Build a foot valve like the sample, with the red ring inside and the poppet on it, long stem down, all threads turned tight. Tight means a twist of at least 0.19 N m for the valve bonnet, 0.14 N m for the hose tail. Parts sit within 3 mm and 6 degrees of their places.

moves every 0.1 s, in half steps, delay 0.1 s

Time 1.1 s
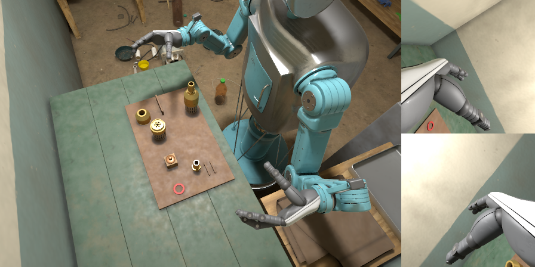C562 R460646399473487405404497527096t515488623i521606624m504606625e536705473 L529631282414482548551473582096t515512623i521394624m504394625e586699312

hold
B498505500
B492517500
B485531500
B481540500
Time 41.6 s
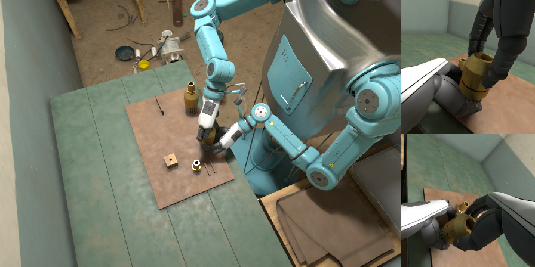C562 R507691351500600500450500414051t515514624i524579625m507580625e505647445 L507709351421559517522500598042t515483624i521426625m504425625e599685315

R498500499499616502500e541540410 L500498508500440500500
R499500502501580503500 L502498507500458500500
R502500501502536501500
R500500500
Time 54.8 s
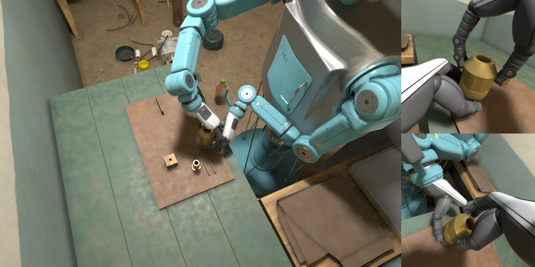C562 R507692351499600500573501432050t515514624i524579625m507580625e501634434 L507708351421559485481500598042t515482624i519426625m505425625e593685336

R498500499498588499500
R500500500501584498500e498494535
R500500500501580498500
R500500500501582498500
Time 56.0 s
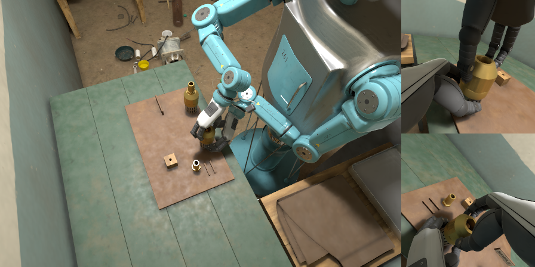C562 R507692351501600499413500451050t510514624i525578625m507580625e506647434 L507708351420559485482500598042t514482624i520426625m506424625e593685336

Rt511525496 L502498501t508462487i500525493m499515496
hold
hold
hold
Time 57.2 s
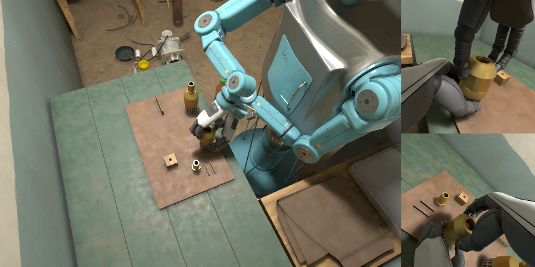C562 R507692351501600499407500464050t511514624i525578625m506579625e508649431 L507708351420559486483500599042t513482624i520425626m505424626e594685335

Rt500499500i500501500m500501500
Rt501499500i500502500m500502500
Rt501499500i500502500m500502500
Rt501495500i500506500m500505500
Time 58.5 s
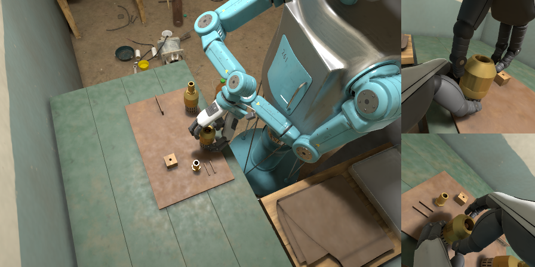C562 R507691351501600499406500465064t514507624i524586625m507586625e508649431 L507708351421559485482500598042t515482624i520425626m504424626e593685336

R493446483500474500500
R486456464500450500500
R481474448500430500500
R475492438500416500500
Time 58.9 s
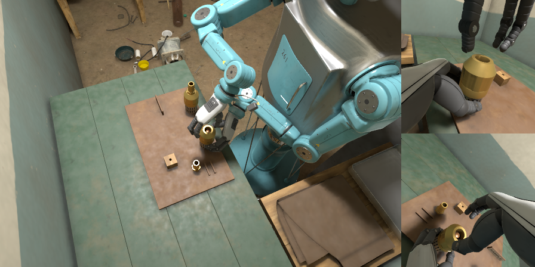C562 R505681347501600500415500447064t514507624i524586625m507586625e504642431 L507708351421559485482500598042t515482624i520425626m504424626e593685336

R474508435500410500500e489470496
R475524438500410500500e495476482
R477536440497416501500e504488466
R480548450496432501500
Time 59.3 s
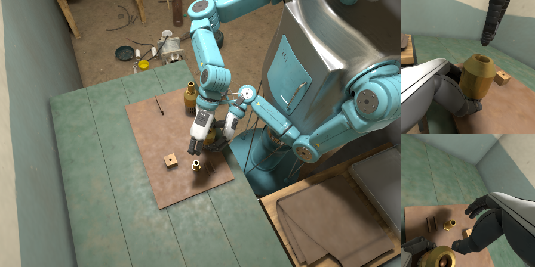C562 R501682334501600502462502407064t514507624i524586625m507586625e502636429 L507708351421559485482500598042t515482624i520425626m504424626e593685336

R484558464496452501500
R491554481497474501500
R498538493499490502500
R500518500
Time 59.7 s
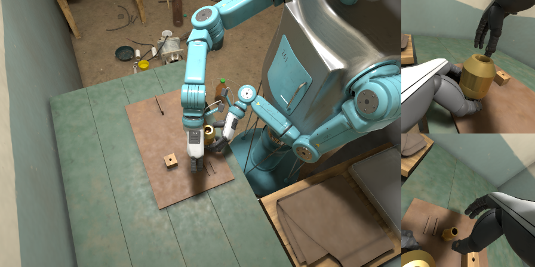C562 R497693326500600500499500400064t514507624i524586625m507586625e506638421 L507708351421559485482500598042t516482624i520425626m504424626e593685336

R502508501
R500502500500500500500
Lt504462487
hold
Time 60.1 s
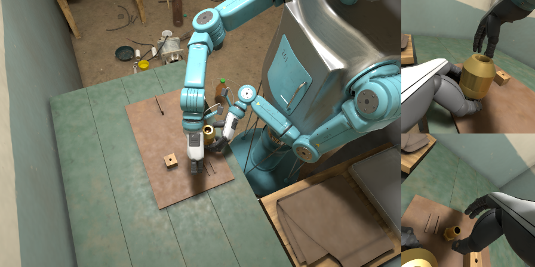C562 R497695326500600500500500400064t514507624i524586625m507586625e507639421 L507708351421559485482500598042t516482624i520425626m504424626e593685336

Rt501503500i500497500m500498500
R502508501t501509500i500492500m500492500
R502520501t500513500i500488500m500488500
R502534501t500503500i500499500m500499500
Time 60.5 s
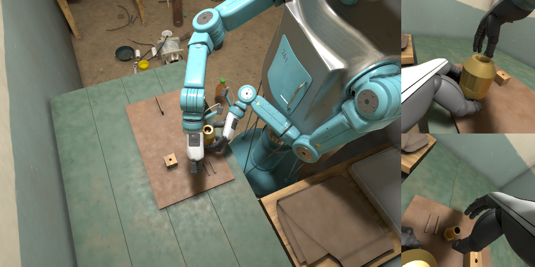C562 R497696326500600500500500400058t515510624i524583625m507584625e507640421 L507708351421559485482500598042t515482624i520425626m504424626e593685336

R500540500t500508499i500497500m500497499
R500534500t500501500i500496500m500496500
R499520502t500503500i500495500m500495500
Ri500499500m500499500
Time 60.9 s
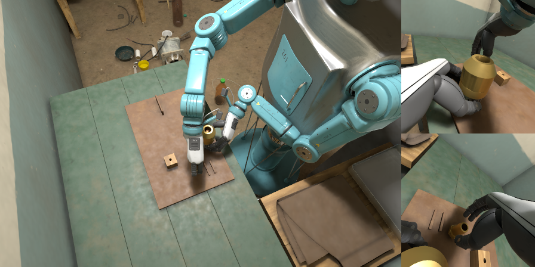C562 R497703326500600500500500400042t515519624i524576625m507577625e509643420 L507708351421559485482500598042t514482624i520425626m504424626e593685336

R500502500t501509499i500496499m500497499
Rt500499500i500499500m500499500
R500500500t500506499i500496499m500496499
Rt500499501i500500501m500499501
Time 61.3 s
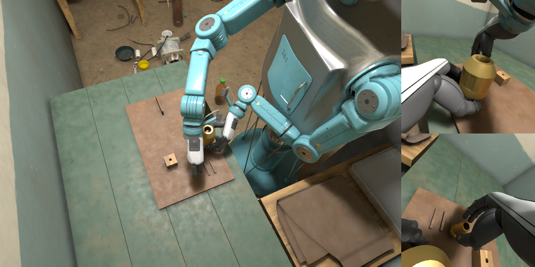C562 R497704326500600500500500400034t516523624i524572625m507573625e509644420 L507708351421559485482500598042t514482624i520425626m504424626e593685336

Rt500502501i500496501m500496501
Rt500502501m500496501
Rt500504500i500494500m500495500
Rt500505500i500493500m500494500
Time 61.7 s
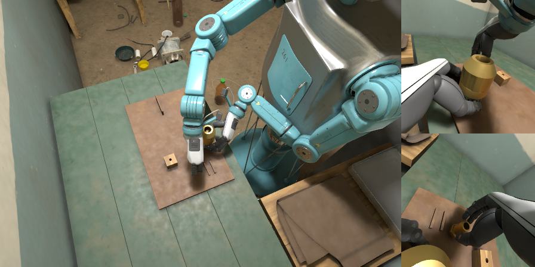C562 R497704326500600500500500400030t515524625i524569626m507569626e509644420 L507708351421559485482500598042t514482624i520425626m504424626e593685336

Rt500505500i500493500m500494500
Rt500505500i500493500m500494500
Rt499500500i500493500m500494500
Rt500506498i499496498m500497498
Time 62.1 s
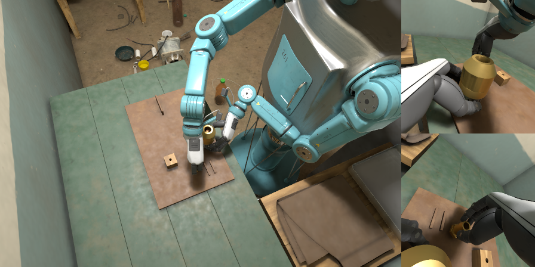C562 R497704326500600500500500400019t515528625i524562626m507563626e509644420 L507708351421559485482500598042t514482624i520425626m504424626e593685336

Rt501514496i499494497m499495497
Rt502522493i498493496m499494496
Rt502520494m499493497 L501498498502506501500
Ri498491497m500492496 L501498498502514501500
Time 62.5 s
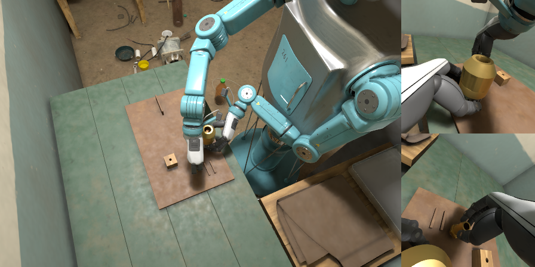C562 R497704326500600500500500400017t515530624i524560625m506562625e509644420 L507708351421559485482500598042t514482624i520425626m504424626e593685336

Rm500491496 L501498496500528500500
L502498494500540500500
R500492500 L500498494499548502500
R500480500500498500500 L498498493499552502500e518490401
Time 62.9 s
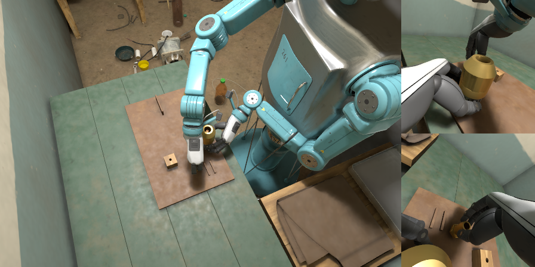C562 R497704326500600500500500400016t516530624i524561625m506562625e509644420 L507708351419559500500500600042t514482624i520425626m504424626e597686327

R503458505500490500500 L498498493502554501500
R505436512500478500500 L498498493502554501500
R507418523500460500500 L497498495500554500500
R513408531501446498500e476454516 L495498494500554500500e491458401
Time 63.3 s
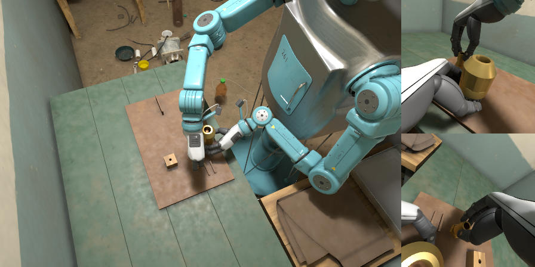C562 R498696327500600500507500400016t516530624i524561625m506562625e507640421 L507708351425559531538500593042t514482624i520425626m504424626e601683306

R517410541501430498500 L495498494502554501500
R519418548500418500500 L495498494502554501500
R519428552500410500500 L495498496500554500500i501526492m500516495
R521434555501406498500 L494498498500554500500
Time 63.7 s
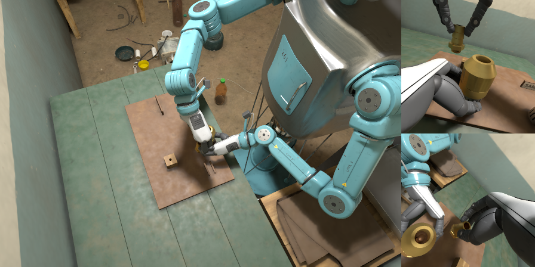C562 R501678335500600500552500415016t516530624i524561625m506562625e503632423 L507708351442559557571500571042t514482624i520425626m504424626e600673287

R523450553503406499500 L494498498502554501500e461440438
R522468551502408501500e502454467 L495498496502554501500
R518496543500422500500e501458475 L493498496501552498500i499524493
R512520535501442498500e502472482 L492498498500548500500
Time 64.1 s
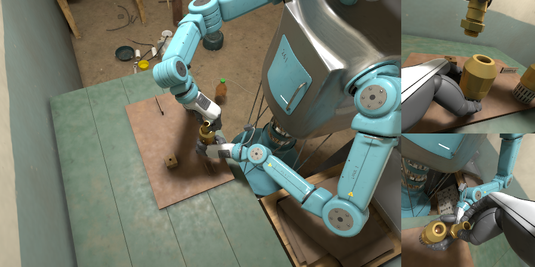C562 R505668347499600500594500466016t516530624i524561625m506562625e503625418 L507708351468558575592501538042t515482624i522426625m504425625e592661274

R508528521503466499500e504488489 L494498498500538500500
R503522509502486501500e500494492 L496498499500524500500
R501512503 L498496499500512500500
hold
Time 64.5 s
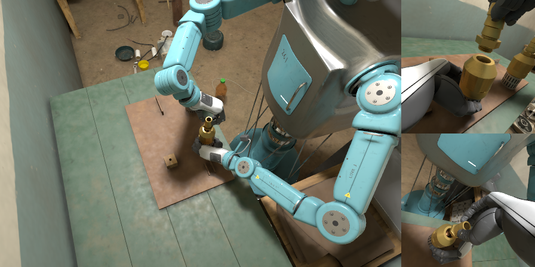C562 R507672351500600500600500493016t516530624i524561625m506562625e503621416 L506708351490559580599501512042t515482624i521426625m504425625e583652269

R502500501500500500500 L500498500
hold
hold
hold
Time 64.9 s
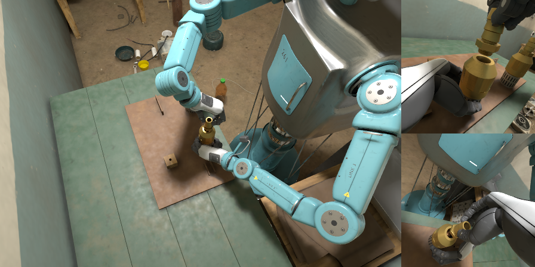C562 R507673352500600500600500494016t516530624i524561625m506562625e503621416 L506708351491559581599501510042t515482624i521426625m504425625e582651269

Rt500518494m500492497e503516497
Re508534496
Re511544493
Re513542492
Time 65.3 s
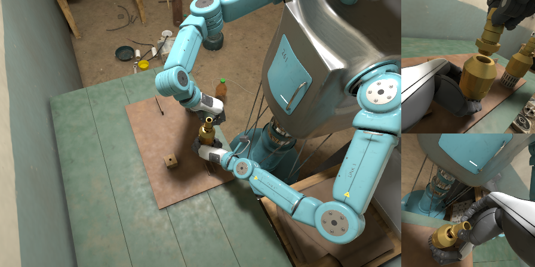C562 R507673352500600500600500494016t515531624i524561625m506562625e504624416 L506708351491559581599501510042t515482624i521426625m504425625e582651269

Re516540488
Re519540485
R500500500e520538483
Re520534483
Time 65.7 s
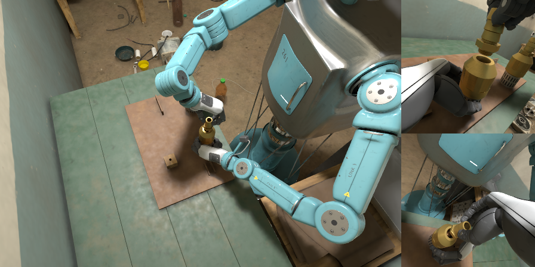C562 R507673352500600500600500494016t515531624i524561625m506562625e507633414 L506708351491559581599501510042t515482624i521426625m504425625e582651269

hold
hold
hold
hold
R499502504t501516495
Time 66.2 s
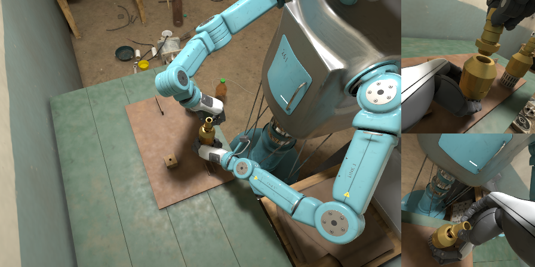C562 R507673352500600500600500494016t515531624i524561625m506562625e510638412 L506708351491559581599501510042t515482624i521426625m504425625e582651269

R498504506
R499508504e496498507
R500510500e496496507
R502510501499500497500t501515495e496496507
